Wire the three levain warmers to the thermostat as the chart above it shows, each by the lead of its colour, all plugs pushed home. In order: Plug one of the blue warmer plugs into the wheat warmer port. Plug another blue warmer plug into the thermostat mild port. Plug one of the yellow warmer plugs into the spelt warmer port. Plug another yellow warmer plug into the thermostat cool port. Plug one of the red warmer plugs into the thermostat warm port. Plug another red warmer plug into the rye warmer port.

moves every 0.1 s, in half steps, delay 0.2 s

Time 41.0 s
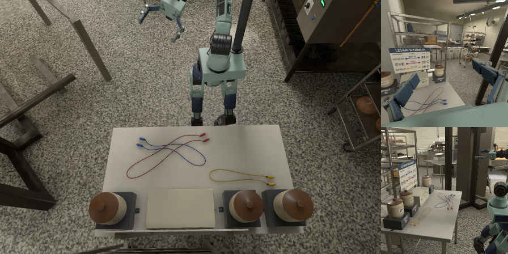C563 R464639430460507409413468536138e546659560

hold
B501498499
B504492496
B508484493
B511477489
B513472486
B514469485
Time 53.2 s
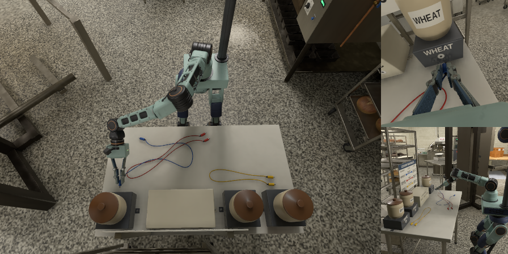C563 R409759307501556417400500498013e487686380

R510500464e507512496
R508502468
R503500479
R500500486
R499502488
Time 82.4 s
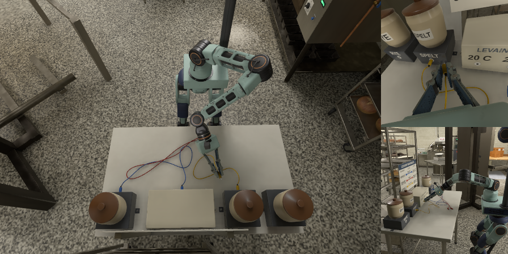C563 R530746313533555424408501460012e575670407

R436538483500536500500e507528493
R452548479498534501500
R474548479499528503500
R490540482501520502500
R501524490500512500500
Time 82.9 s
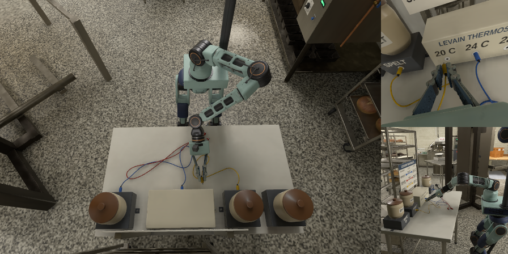C563 R512755309507555417400500491012e575676404

hold
hold
R500500500
R501500497
R501500487
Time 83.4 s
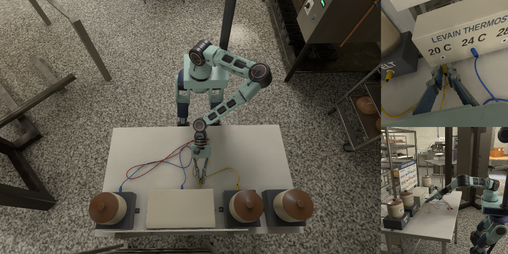C563 R512760307501555417400500499012e577679405

R502498477e496504493
R500498478e496506493
R500500483
R500500486
R500500486
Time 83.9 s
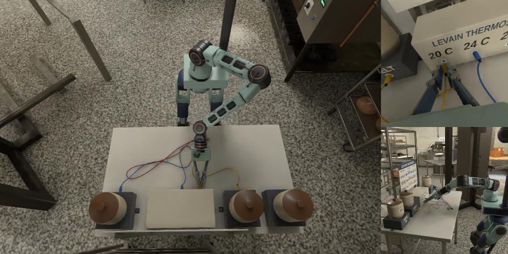C563 R512759303501556417400500499012e576680404

R502498484
R501498480
R500496476
R501496473
R502496474
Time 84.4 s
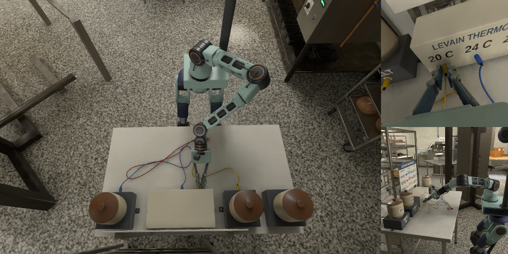C563 R512759300501557418400500499012e574679402

R502496482
R502498492
R501498502
R502498503
Re507512503
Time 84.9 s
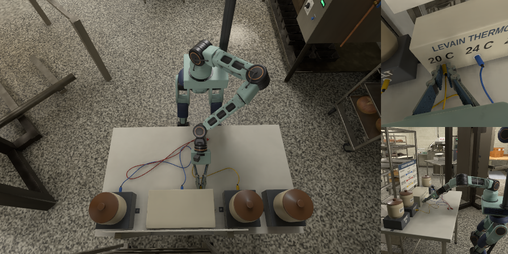C563 R512759299501556417400500499012e574679402

R501498502
hold
R501498502500500500516
hold
hold
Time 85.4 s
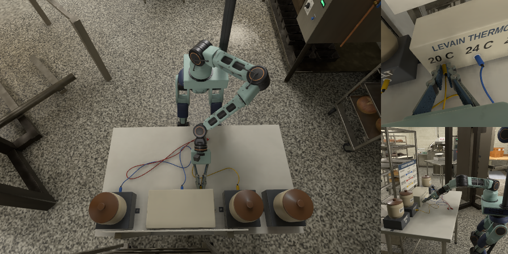C563 R512760299501556417400500499012e575680402

hold
hold
hold
R498486516500490500500
R501470533500478500500
R500458543500470500500
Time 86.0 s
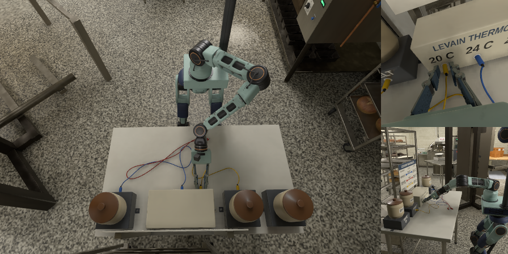C563 R512759299501556417400500499029e575680402

R502458547502464499500
R500464543502462499500e460480474
R500478539502462499500e456494467
R500490532503460501500e449504460
R500496524502460499500e448508458
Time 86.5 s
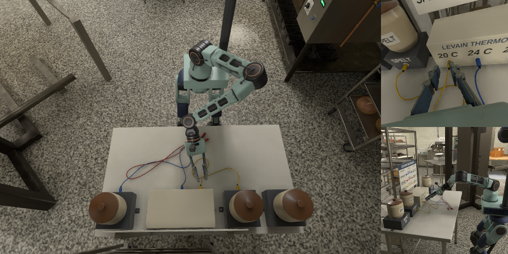C563 R512750310523556420404500472029e568673399

R500500524502460499500e446514459
R500504524500462500500e447512464
R498504526501462502500e438494469
R500502524503462501500e430476475
R500500524502460499500e423466479
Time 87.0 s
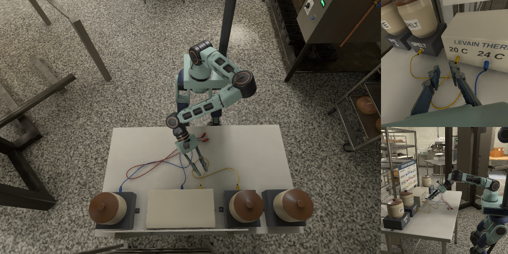C563 R512748317546557432417500444029e555675389

R500502524500460500500e424466484
R498502526501462502500e427470489
R498500526501464502500e435474493
R498500526501464502500e436478495
R498500526501462502500e437480496
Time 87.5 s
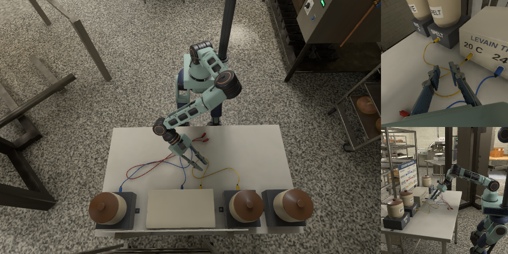C563 R511749324568558455445500416029e536668384

R500502524501462502500e438484498
R498502523501462502500e442486500
R497502524501462502500e447492500
R498500526501462502500e450494500
R498500526501464502500e455496501
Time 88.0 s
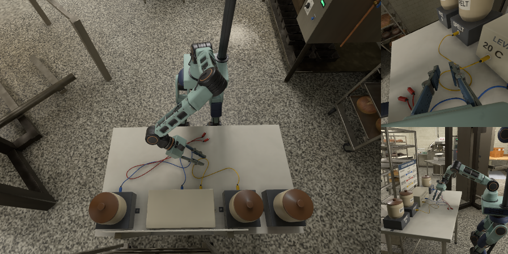C563 R511750331579559482477500403029e520663384

R498502526501464502500e456498503
R498502526500462500500e461504500
R497500524500462500500e470508498
R497502524498462501500e476510497
R498502526499464503500e481510496
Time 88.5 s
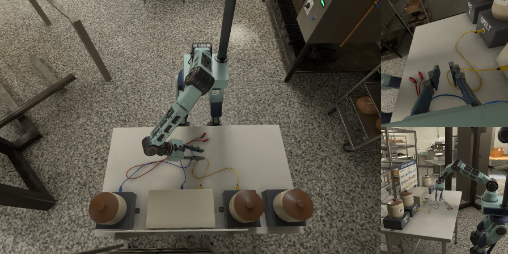C563 R510750338580560510512500401029e507662384

R496502527501464502500e483512497
R496504527500462500500
R496506527500462500500
R497508528498462501500
R497512531498462501500
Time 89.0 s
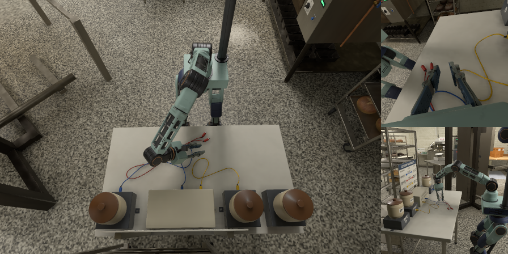C563 R509750344572561534542500409029e503665383

R495516532500462500500
R496520534501464502500
R496524534499466503500
R498522530498472501500
R497516521500480500500
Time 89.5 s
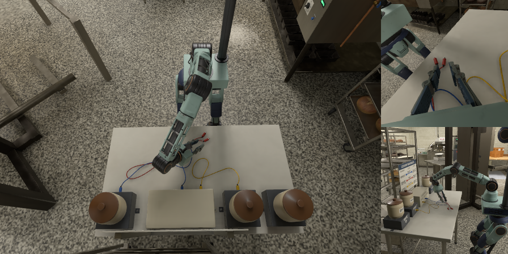C563 R508754353554562558573500432029e507669381

R496510512500490500500
R498504504500496500500
hold
hold
R517508529500502500493
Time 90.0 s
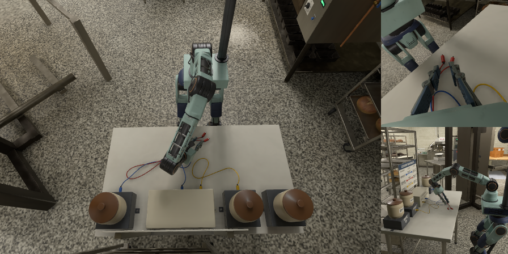C563 R507758358544562565583500444029e511670380

R533516560
R535520563e537464516
R525526548
R517534529
R508534516
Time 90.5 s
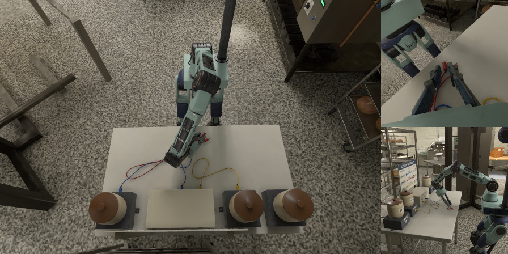C563 R512761367545562564582499443022e516664383

R504526507
R501514502
R500506500
hold
hold
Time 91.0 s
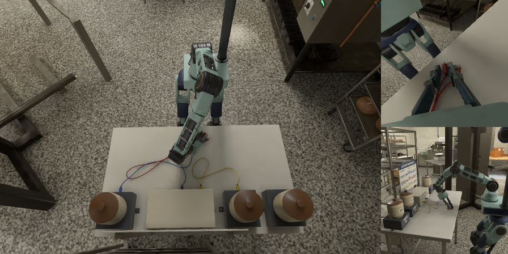C563 R515767372545562565583500444022e518665382

R502504499
R503502498498502501490
R503502498498502501490
R503502498498500501490
R502502499500500500486
hold
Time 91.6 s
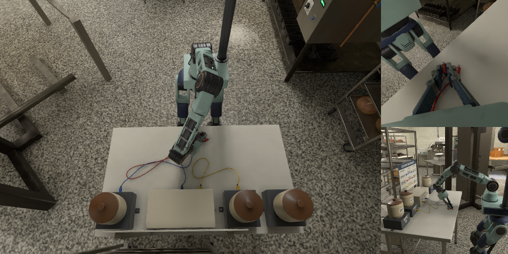C563 R515767372545562564582500443013e518665382

hold
R502496499
R502472499500508500500
R502442499500518500500
R497420495500526500500
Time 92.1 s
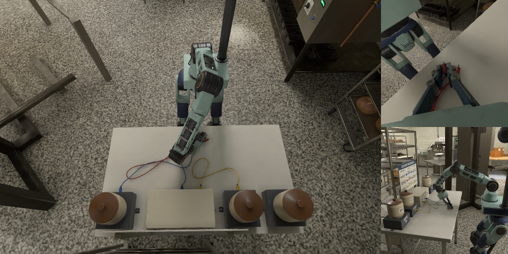C563 R515767371545562564582500442013e518665382

R493412490500532500500e484440533
R487424485502536499500e481452529
R484444480502538499500e476468521
R477466472502538499500e472484512
R473482467500538500500
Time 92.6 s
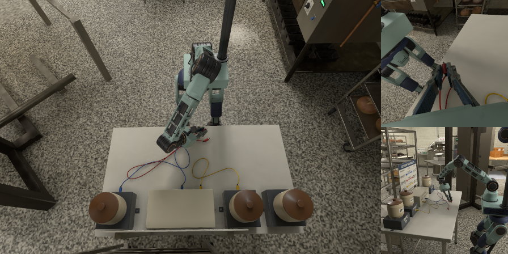C563 R514747369561563549563500422013e514651390

R471494464499538498500
R468500464500538500500
R467502462500536500500
R469502461500536500500
R470502462500538500500
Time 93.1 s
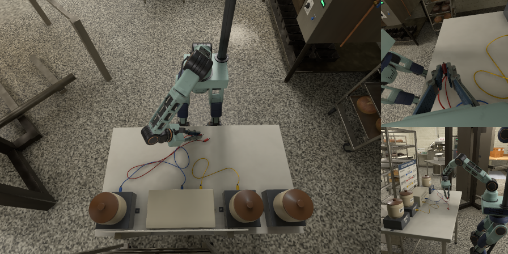C563 R506743360574562525531500405013e506649392

R468502464500538500500
R467502462498538501500
R467502462498538501500
R467502462500538500500e491498504
R467502462500538500500
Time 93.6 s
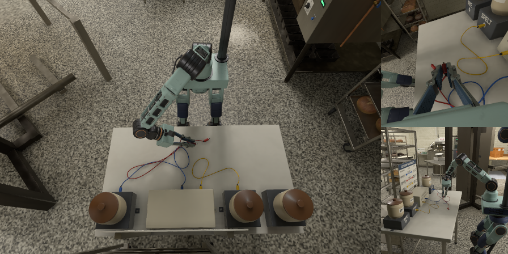C563 R497744349578562498497500400013e500649393

R467504462500538500500
R465502463500538500500
R465502463498538501500
R467502462499538503500
R467502462501538502500
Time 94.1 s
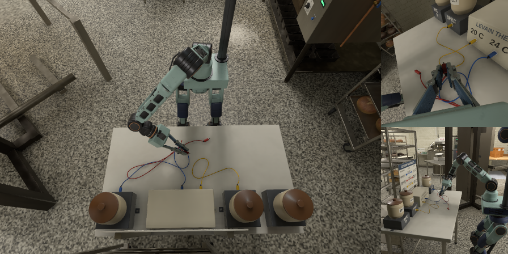C563 R488744339573562471463501407013e497648394

R467502462500538500500
R465502463500538500500e509492503
R465502463500538500500e514492503
R467502462498538501500e515490504
R465502463498538501500
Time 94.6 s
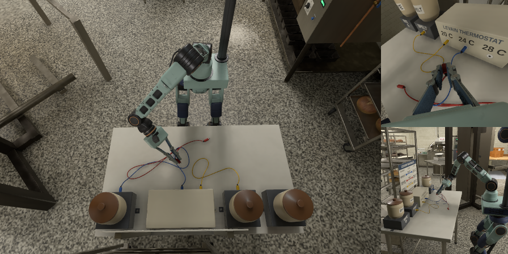C563 R480745330560562450436501423013e498645396

R467502465501538502500
R468506464501538502500
R471510464501538502500
R471514464500538500500
R477522465498538501500
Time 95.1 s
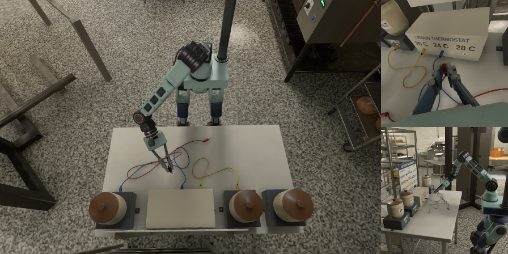C563 R470746318537562431412500453013e501643397

R479530466498538501500e530512487
R485538467501538502500
R489544469501534502500
R493542476500528500500
R499534484500520500500
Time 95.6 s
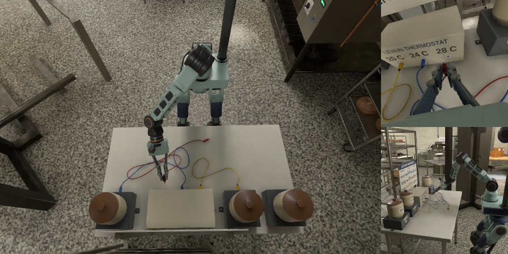C563 R465754309511562423401501486013e507645395

R500518493499510503500
hold
R500502500500500500500
hold
R501500497
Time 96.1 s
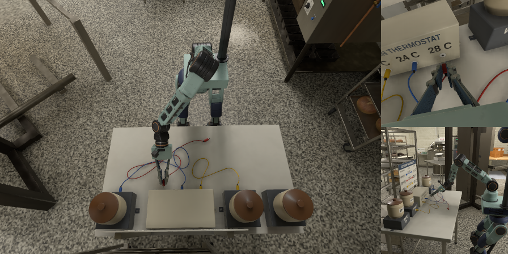C563 R464759306501562422400500498013e512649391

R499496484
R497494471
R498496472
R499498481
R501500487
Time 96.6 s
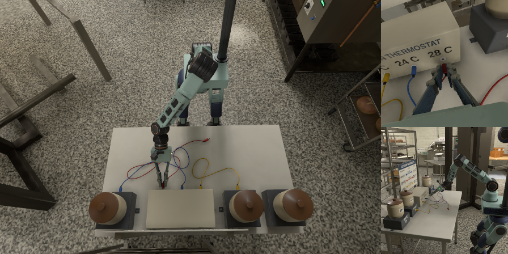C563 R464759302502562422400500498013e511650391

R501500487
R500498483
R500498478
R500496476
R500496471
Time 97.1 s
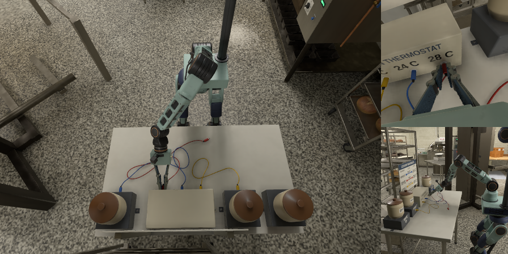C563 R464759299502563422400500498013e511651390

R500496476
hold
R501496490
R500498500
R501498502
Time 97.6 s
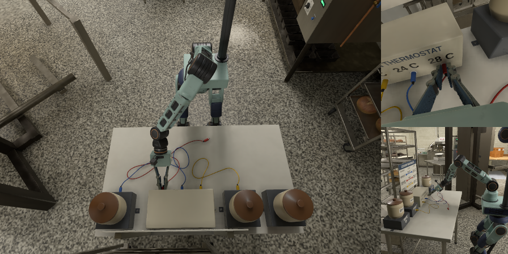C563 R464759298502564423400500498013e510651390

hold
R500498500
hold
R500498500500500500516
hold
hold
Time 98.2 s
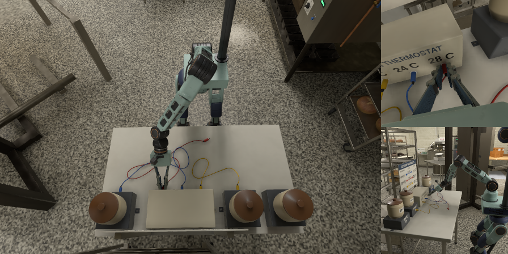C563 R464759298501563422400500498013e510651390

R499502503
hold
hold
hold
R500484517500490500500e494492506
R501468533498478501500
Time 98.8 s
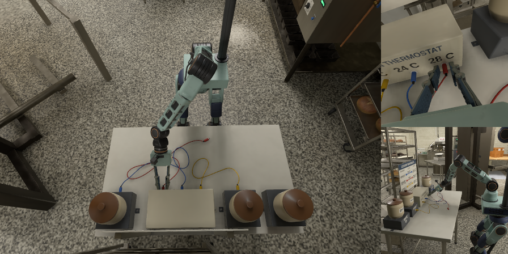C563 R464759298501563422400500498029e511651390

R502456547497470499500
R507456550499464498500
R514466549501460497500
R522480543502460499500
R526490535500460500500
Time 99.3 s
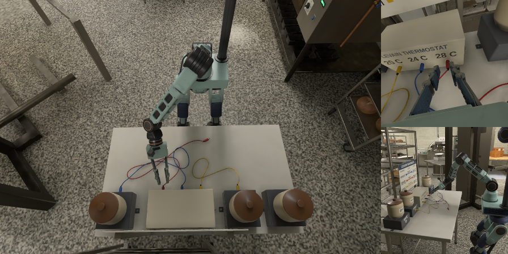C563 R464751307517562423402500478029e506646394

R530496533499460498500
R531502532501460497500
R533504531499460498500e482520488
R531504532500460500500
R531504532500460500500
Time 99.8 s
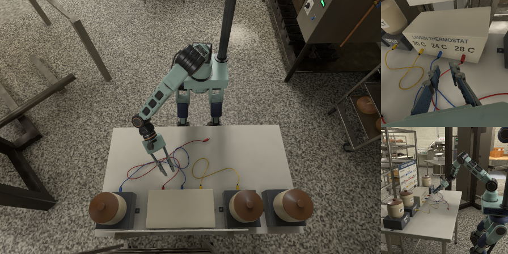C563 R470748316541562433415500448029e498646395

R530502533499460498500
R530502533501462497500
R531502532502462499500
R530502533500460500500
R530502533499460498500
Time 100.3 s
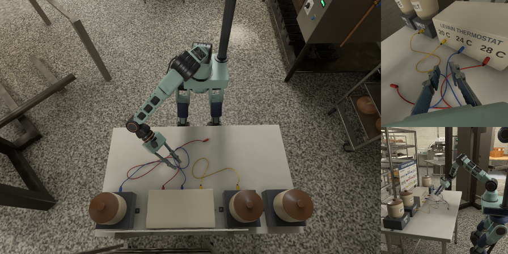C563 R479749326564561454442500419029e494651393

R528502531499462498500e500522486
R532504534500460500500
R532504534502460499500
R528504534502462499500
R527504533499462498500
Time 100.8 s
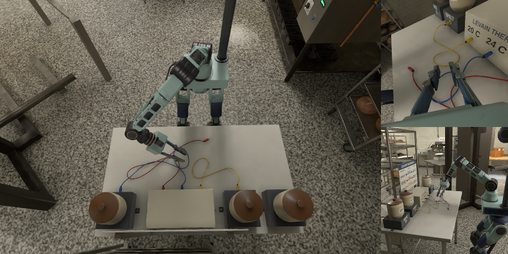C563 R488749335577561480475500403029e493656390

R530504533499462498500
R529508536502462499500
R530512538502462499500
R530516538500460500500
R528522539500462500500e528520484
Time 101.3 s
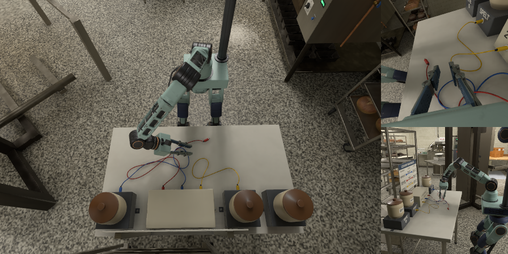C563 R495751345579561508510500401029e495660387

R528524539502464499500
R522522533502470499500
R514518524500480500500
R507510514500490500500
R505502504500496500500
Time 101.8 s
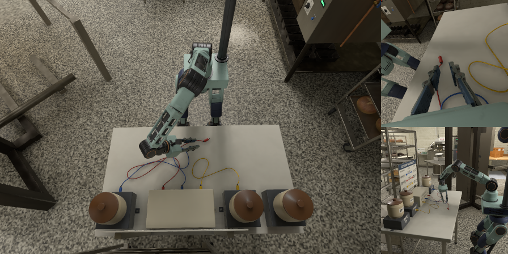C563 R503756355572560534542500409029e501664383

R500500500
hold
R504502502
R531508518500498500500
R556516532500496500500
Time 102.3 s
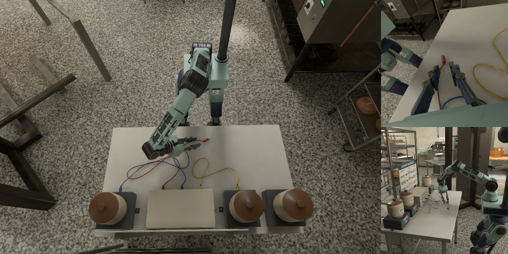C563 R504758356571560538547500412029e503665383

R560524535500496500500
R547528526500496500500
R530532516
R518534509e514516493
R507526503e509518492
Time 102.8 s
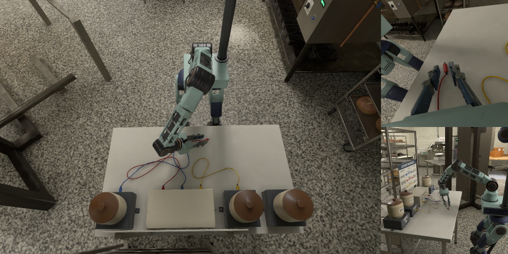C563 R515762363570560539549500413029e510661384

R501514502
hold
hold
R498504501
R498502501499500503490
R498502501499500503490
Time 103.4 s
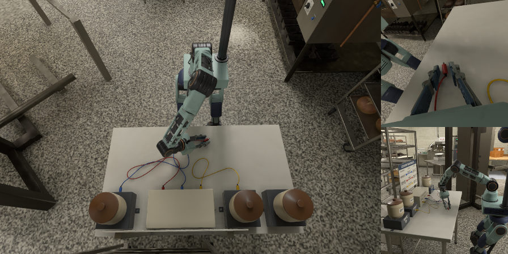C563 R518767364570560540550500413029e511664383

R497502499500500500490
R498502501500500500480
hold
hold
R499496498500502500500
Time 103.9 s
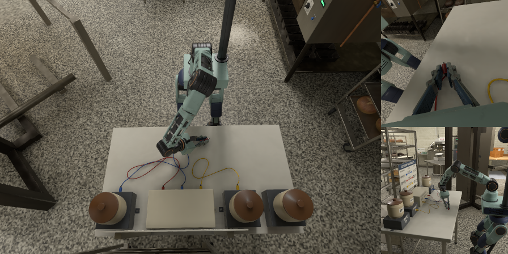C563 R517767364570560540550500413013e511664383

R499472498500508500500
R502442499500516500500
R508420494500526500500
R518412490500532500500
R528422484502536499500
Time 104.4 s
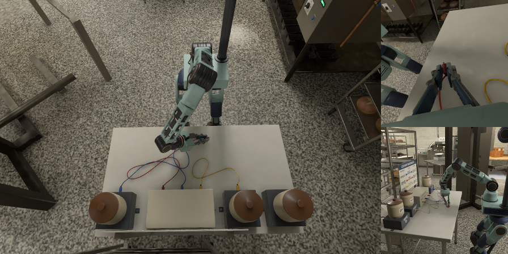C563 R518759364572561533542500409013e511658386

R539440479502536499500e522446543
R552466470502536499500
R563482465502536499500
R569494463500538500500
R571500462500538500500
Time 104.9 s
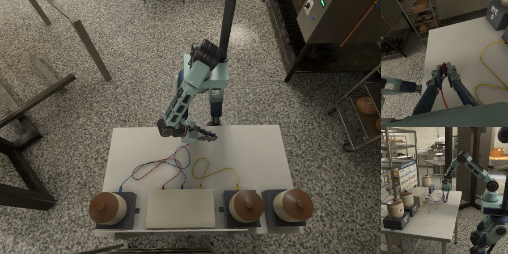C563 R528744358579560508509500400013e516641398

R573502458500538500500
R573502458498538501500
R571502459498538501500e540476534
R571502462498538501500e541480533
R571502462498536501500e540482534
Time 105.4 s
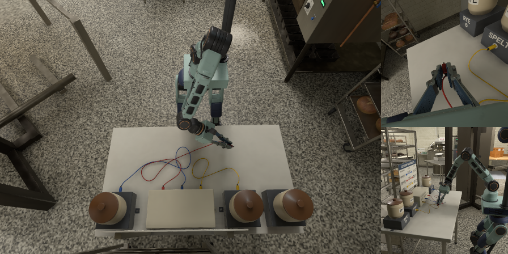C563 R548743347577560480475501403013e524634406

R570502460500536500500
R571502459500538500500
R571502459498538501500
R572502461498538501500
R570502460498538501500
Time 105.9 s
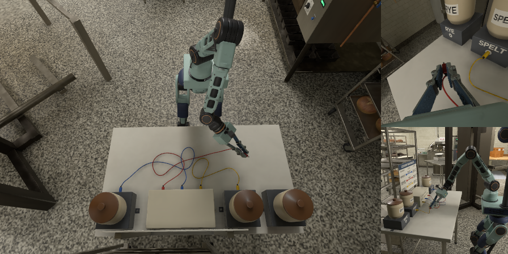C563 R567744336566560455443501418013e534630415

R571502459498538501500
R574502460498538501500
R572502461498538501500e579522531
R570504460501538502500e596536539
R567510460501538502500e617554549
